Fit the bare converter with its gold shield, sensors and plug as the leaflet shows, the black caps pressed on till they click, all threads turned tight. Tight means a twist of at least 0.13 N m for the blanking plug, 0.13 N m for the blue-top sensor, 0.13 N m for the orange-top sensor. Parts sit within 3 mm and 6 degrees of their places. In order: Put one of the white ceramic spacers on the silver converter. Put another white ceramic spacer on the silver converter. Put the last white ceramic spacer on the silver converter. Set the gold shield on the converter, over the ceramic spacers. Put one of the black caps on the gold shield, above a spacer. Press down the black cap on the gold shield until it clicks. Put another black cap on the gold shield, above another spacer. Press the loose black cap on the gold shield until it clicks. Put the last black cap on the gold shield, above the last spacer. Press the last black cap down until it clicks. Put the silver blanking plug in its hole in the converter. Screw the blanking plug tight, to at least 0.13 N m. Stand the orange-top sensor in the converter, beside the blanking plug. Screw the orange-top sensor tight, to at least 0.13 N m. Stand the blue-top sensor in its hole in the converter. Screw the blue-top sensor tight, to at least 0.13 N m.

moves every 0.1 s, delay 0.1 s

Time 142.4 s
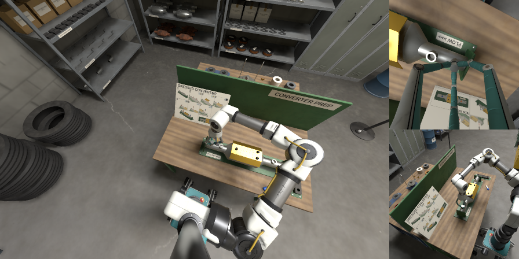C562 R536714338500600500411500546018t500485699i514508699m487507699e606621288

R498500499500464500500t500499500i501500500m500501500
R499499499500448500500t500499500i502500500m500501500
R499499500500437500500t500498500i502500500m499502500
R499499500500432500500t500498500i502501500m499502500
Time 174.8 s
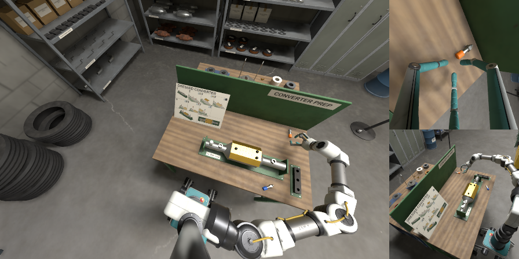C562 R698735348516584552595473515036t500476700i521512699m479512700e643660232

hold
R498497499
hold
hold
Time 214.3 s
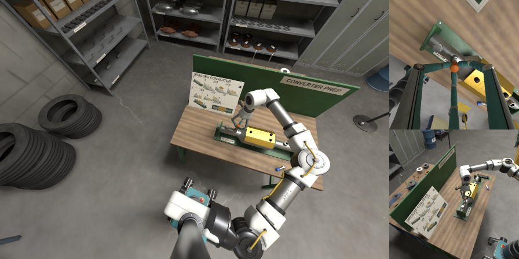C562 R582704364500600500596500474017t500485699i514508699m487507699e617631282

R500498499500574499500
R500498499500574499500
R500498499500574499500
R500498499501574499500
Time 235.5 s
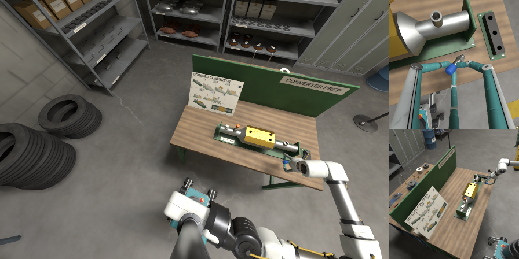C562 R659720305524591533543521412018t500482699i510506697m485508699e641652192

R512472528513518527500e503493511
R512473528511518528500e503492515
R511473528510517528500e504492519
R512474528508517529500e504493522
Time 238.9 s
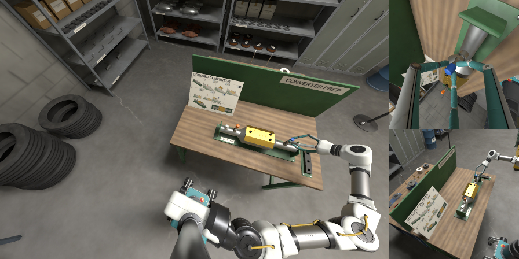C562 R668706335459574553450530419023t500479699i513506697m484509699e644650223

Ri508505501m494503500
Ri506505501m496503500
Ri504503501
Ri502502501
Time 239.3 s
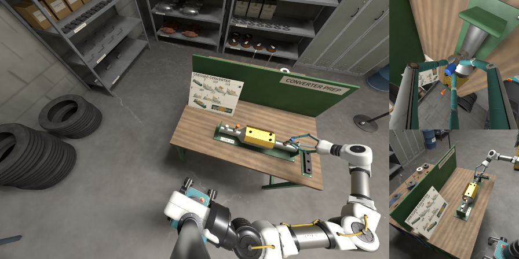C562 R668706335459574553450530419038t500474699i521512699m478513699e644650223

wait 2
R497497500496500496500
R496495502491500493500
R495493504486500489500
R495492505483500487500
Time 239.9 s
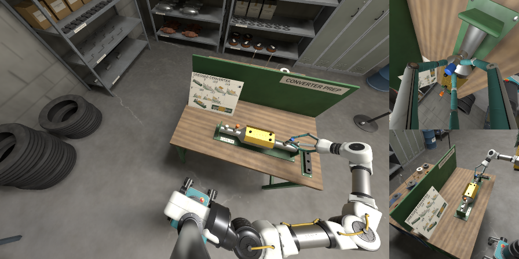C562 R667706335462578549451528418039t500474699i522513699m478513699e644649224

R495492505482500485500
R495492505481500484500
R495492505481500484500
R495492505481500484500
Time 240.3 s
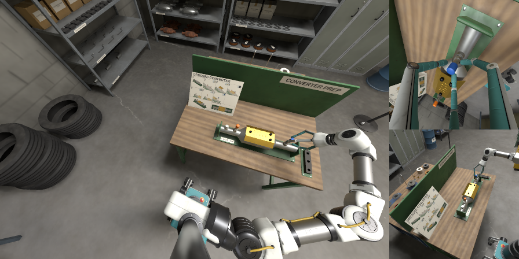C562 R667705336475592532455518413039t500474699i522513699m478513699e642641232

R495493505481500485500
R494493505482500486500
R495494504485500488500
R496495503488500490500
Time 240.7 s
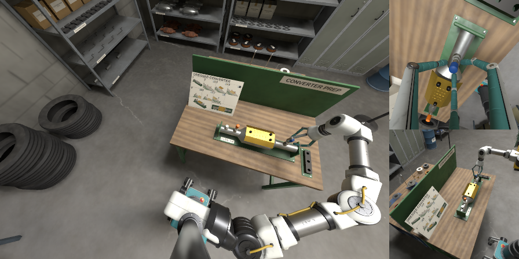C562 R667704336491599512457507410039t500474699i522513699m478513699e638633243

R497496501492500493500
R498497500494500495500
R498498500
R498498500498500498500
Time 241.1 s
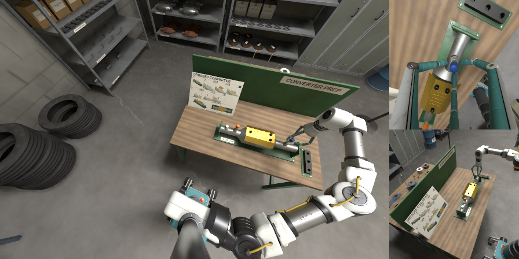C562 R668703336499600502457501410039t500474699i522513699m478513699e636630250

hold
R498498499499500499500
hold
hold
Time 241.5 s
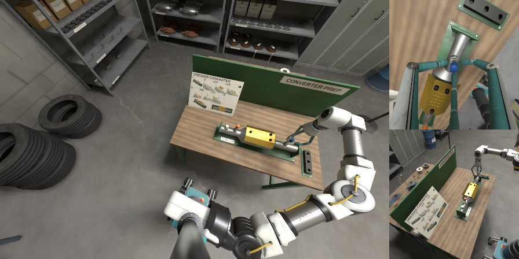C562 R668703336500600501457500410039t500474699i522513699m478513699e635629251

R498498499500492500500
R498498499500482500500
R498499499500465500500
R498499500500449500500
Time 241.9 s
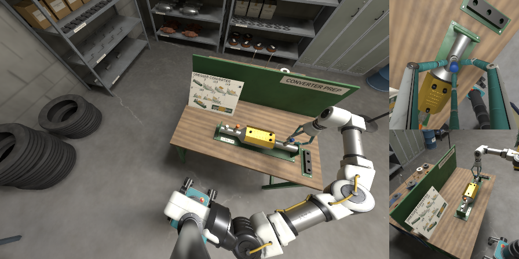C562 R668703336500600500468500405039t500474699i522513699m478513699e635629252

R498499500500438500500
R499498499500433500500
R499498499500431500500
R498498499500430500500
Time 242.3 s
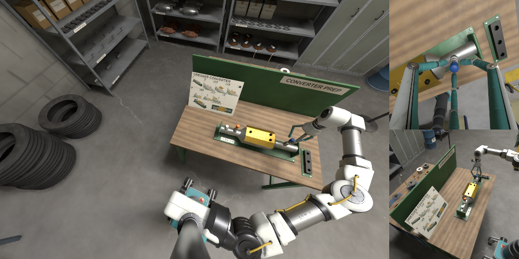C562 R668703336500600500535500406039t500474699i522513699m478513699e635631252

R498499499500430500500
R498498500500430500500e500505503
R498498499500430500500
R498498499500430500500
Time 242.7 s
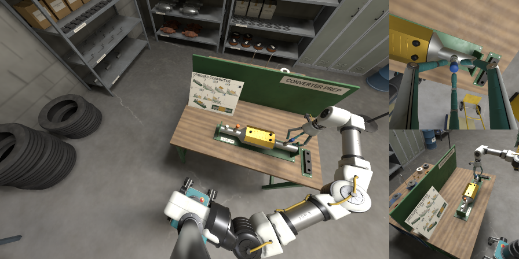C562 R668703336500600500591500459039t500474699i522513699m478513699e636633252

R498499499500430500500
R499499499500430500500t500502500i498499500m502499500e500505503
R499498500500430500500t500504500i496498500m503498500
R498498499500434500500m503498500
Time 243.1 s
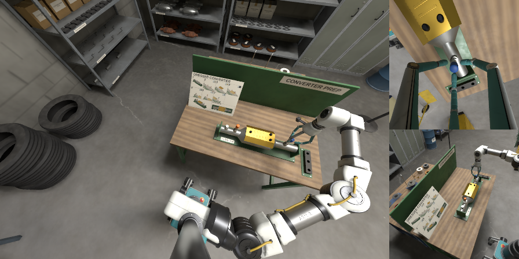C562 R668703336500600500593500535036t500475699i521512699m479512699e636633252

R498498500500452500500t500504500i496498500m503498500
R498499499500473500500t500504500i496498500m503498500
Rt500504500m503498500
Rt500504500i497498500m503498500
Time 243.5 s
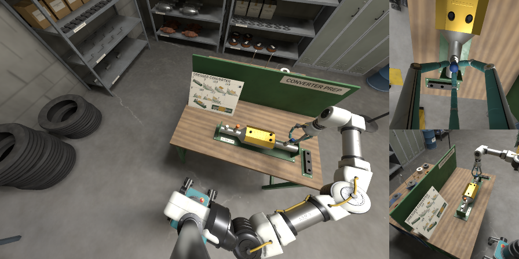C562 R667702336500600500564500577025t500481699i516509699m483510699e636633251

R498498499t500504500i497498500m503498500
Rt500499500i497498500m503498500
R498499499i501500500m503498500
R498501499t500503499i497498499m503499499
R498501499500512500500t500508498i491495497m508496497
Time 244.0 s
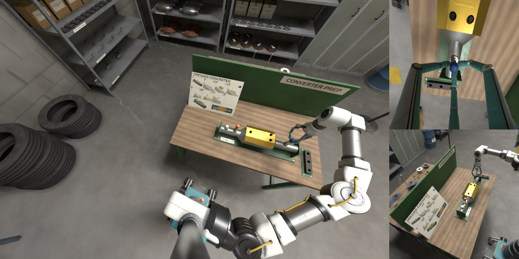C562 R667702336500600500563500578021t500482699i515508699m486508699e636633251

R498501499500534500500t500509498i490494497m509495497e499501503
R498500499500555500500t500507498
R499500499500567500500t500507498i489494496m509493496
R499500499500572500500t500508498i487494496m511492496
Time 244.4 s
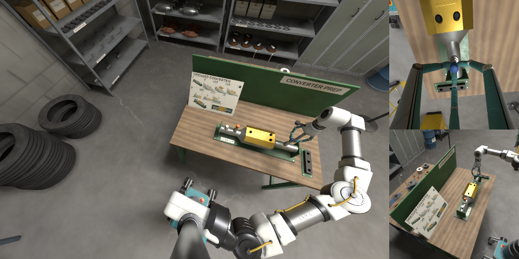C562 R667703336500600500588500548018t500485699i514507699m487509699e636633251

R498500500500573500500t500510497i486493495m512491495e498497503
R498500500500574500500
R498500500500574499500i486493495
R498500499500574499500
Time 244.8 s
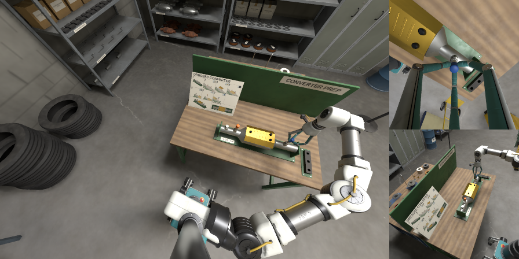C562 R668703337500600500595500468018t500485699i513508699m487508699e636633252

R498500499500574500500
R499500499500574500500
R499499499500574500500
R498499500500574500500e498498503
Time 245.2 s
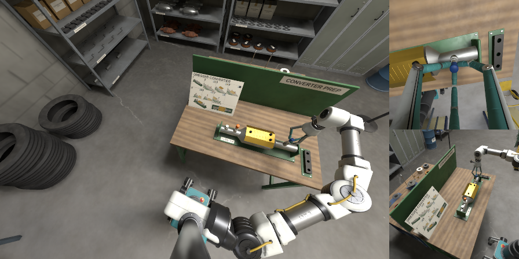C562 R668704337500600500540500408018t500485699i513508699m487508699e636632252

R498499500500574499500
R498499499500574499500
R498499499500574500500e501506502
R499499499500574500500i485494495m511491496
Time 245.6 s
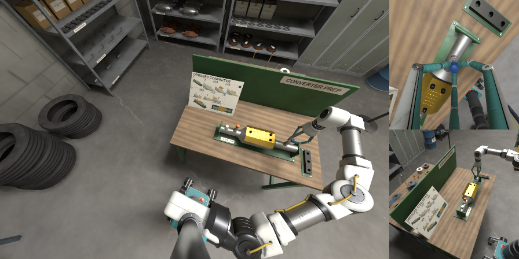C562 R668703336500600500459500409018t500485699i513508699m487508699e635630252

R499499499500574500500t500508498i487495496m508492497
R498499499500574500500t500507498i489496496m507493497
R498499500500574500500t500506498
R498499500500574500500i490496496
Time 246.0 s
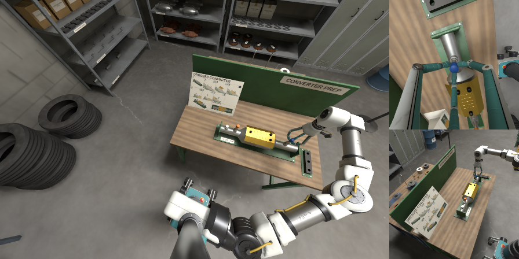C562 R668703336500600500405500469018t500485699i513508699m486508699e635631252

R498499500500574500500i490496497
R498499500500574500500
R498499500500574500500
R499499499500574500500
